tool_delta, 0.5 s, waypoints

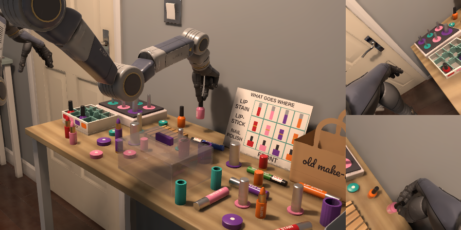R 102 410 1355, 1 100 0, 41 0 91, 7, tips 15 35 124, 24 56 125, 6 58 125, -10 41 58, -21 41 52. L -492 347 1492, 0 100 0, -70 0 -72, 96, tips 15 12 123, 21 -106 124, 4 -106 125, -13 -107 122, -28 -104 102. Base. Camera 539, 1 33 94, 100 -2 0

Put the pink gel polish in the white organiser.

R584471439500501496493t501505499i499497499m500497499r499502499l500500500 L500500500
